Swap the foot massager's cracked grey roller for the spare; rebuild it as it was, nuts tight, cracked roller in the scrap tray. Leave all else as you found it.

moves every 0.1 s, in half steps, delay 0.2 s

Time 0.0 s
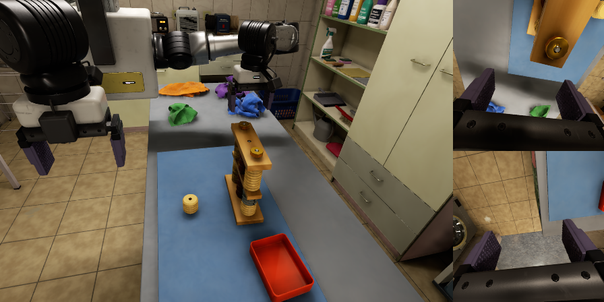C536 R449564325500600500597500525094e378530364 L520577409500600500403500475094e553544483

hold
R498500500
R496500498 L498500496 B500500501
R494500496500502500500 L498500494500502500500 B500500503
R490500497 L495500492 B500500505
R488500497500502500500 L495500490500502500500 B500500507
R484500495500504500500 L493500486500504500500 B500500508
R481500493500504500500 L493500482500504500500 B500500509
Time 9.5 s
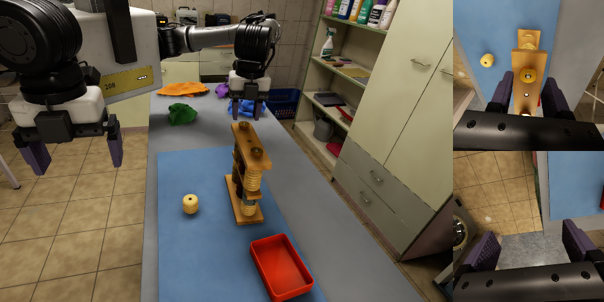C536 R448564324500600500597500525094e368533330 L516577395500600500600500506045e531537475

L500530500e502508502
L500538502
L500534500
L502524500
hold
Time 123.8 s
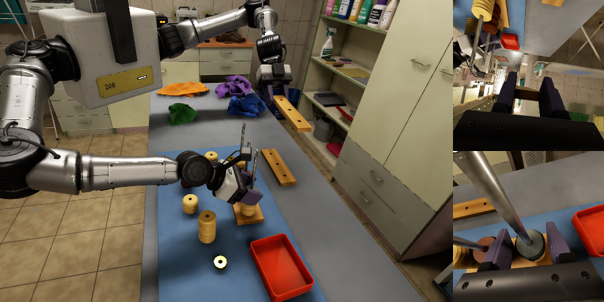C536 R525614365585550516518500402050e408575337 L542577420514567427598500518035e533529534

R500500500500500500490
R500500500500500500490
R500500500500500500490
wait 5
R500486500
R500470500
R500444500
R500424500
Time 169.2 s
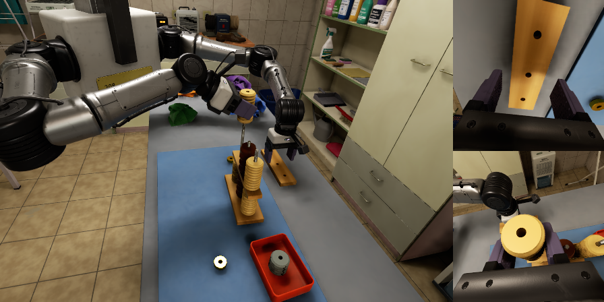C536 R520571396585550516518500402041e417560339 L552630422500600500403500477074e539569501

R500502500
R500508498
R500512498
R500512500
R500510500
R500510500
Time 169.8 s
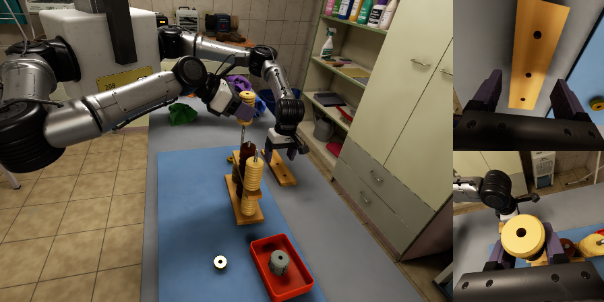C536 R519573396585550516518500402041e416561339 L552630422500600500403500477074e539569501

hold
hold
hold
R500512500 L500508500
R500528500e498512500 L500518500
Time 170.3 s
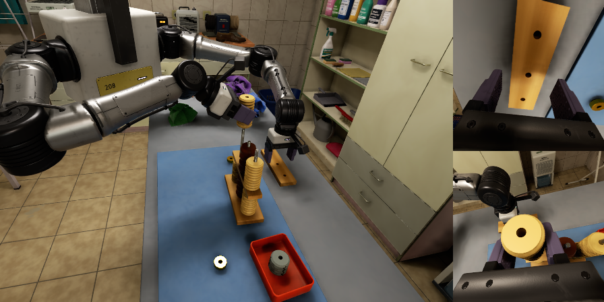C536 R519575396585550516518500402041e416563339 L552630422500600500403500477074e539569501

R500548502e496528500 L500532500
R500562500e496540502 L500538500
R500572500e496548504 L500536500
R500572500e494546504 L500524500500500500460
R500568500e494546506 L500512500500500500460
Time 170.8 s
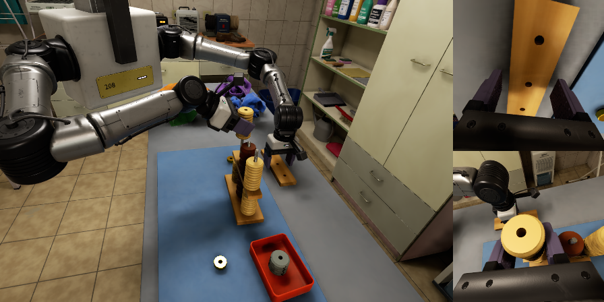C536 R519586396585550516518500402041e416568339 L552637422500600500403500477074e539571500

R500562500e494542506 L500506500500500500460
R500546500 L500500500500500500460
R500528500 L500500500500500500460
R500512500 L500498500500500500490
L500498500500500500490
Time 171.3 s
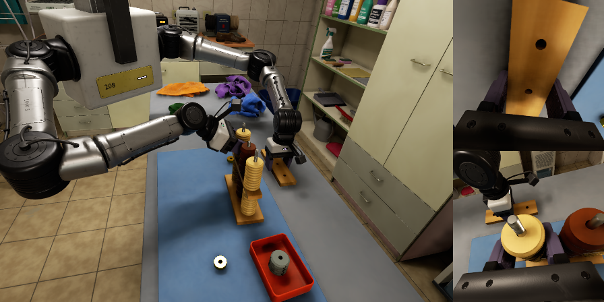C536 R519601396585550516518500402041e414579340 L552639422500600500403500477056e538573500

R500500500 L502500500500500500490
L502500500
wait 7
R500500500500500500510
hold
hold
hold
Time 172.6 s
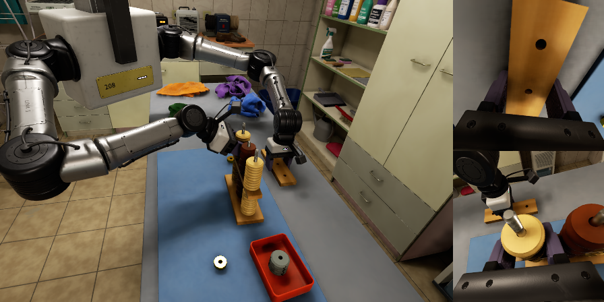C536 R519602396585550516518500402041e414580341 L552639421500600500403500477056e538573500

hold
hold
R494498498 L500492500
R484496497 L500482500
R463490493 L496458496
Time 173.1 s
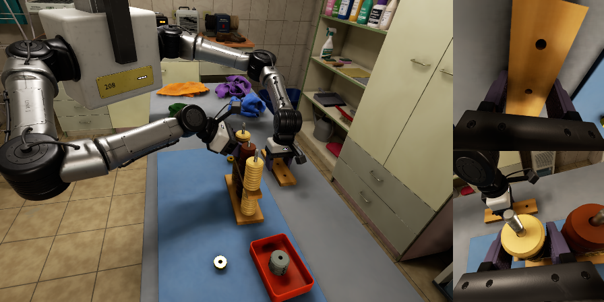C536 R519602396585550516518500402051e414580341 L552639422500600500403500477056e538573500

R441484488 L489432487e504464500
R434486477498500504493 L482408477e505450486
R447496464497496510500 L476400468500502500500
R470512448493494519500e466448476 L473398464
R489526433488492527500 L473400462500502500500
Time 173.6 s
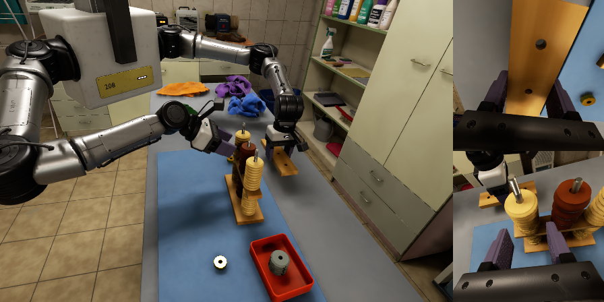C536 R507599393584552515518500402051e405579336 L550623419500600500403500478056e539566499

R500532420486490533500 L471398462
R502534416487488537500 L471398462500502500500
R502534416487490537500 L471400462e491446459
R500534418486490535500 L471402460500502500500e487446459
R500534418486488535500 L467406454500502500500e483448451
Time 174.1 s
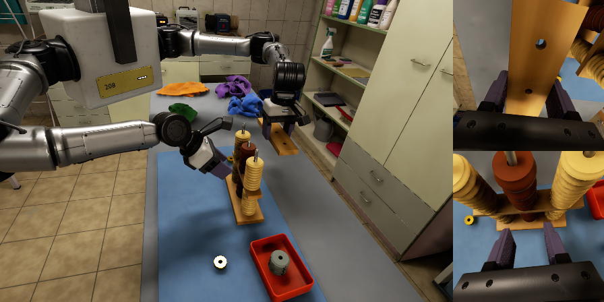C536 R504606374566573516527496404044e400565332 L542597409500600500402500479056e538554492

R500536418487488537500 L458420445
R500532418487488537500 L447434432500502500500
R500532416486490535500 L440458422
R500532416484490535500 L438482420500502500500
R498532416484488535500 L440498422500502500500e461492423
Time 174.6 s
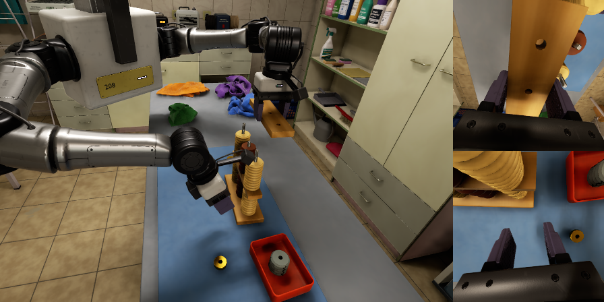C536 R504615352537592512538496408044e406560334 L531576395500600500402500481056e533542478

R500532418486488535500 L454512439e468498442
R500532418486490533500 L474522466
R501532434488492529500 L491524489
R499534458491494519500 L498514498
R498528478495498510500
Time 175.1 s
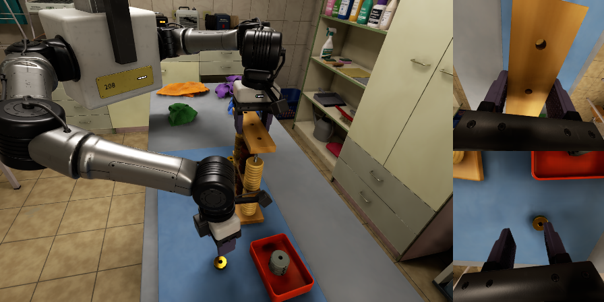C536 R504623331507600503547499412044e420561341 L519578380500600500402500482056e524541461

hold
R502502498498500500500
R502500500
hold
L500502500500502500500
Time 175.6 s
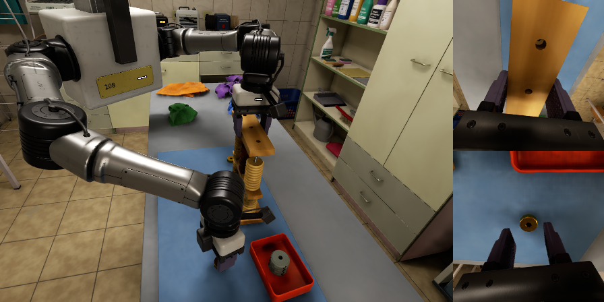C536 R503627326500600500549500413044e426564345 L519579380500600500402500482056e524542461

L500506500
L502510500
L500510502
L500510500
L500508500
L500506500
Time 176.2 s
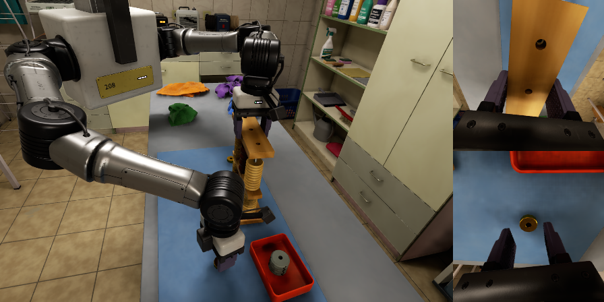C536 R503628326500600500549500413044e426564345 L519581380500600500402500482056e525543461

L500502500
hold
hold
R500508500 L500508500
R500518500 L500516500
R500532500 L500524500
